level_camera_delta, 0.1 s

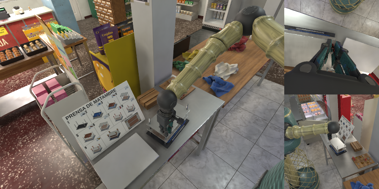R 71 708 462, 1 100 0, -75 0 -66, 12. Base. Camera 1722, -5 69 73, 100 8 0

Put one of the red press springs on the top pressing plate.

R500500500500500500516
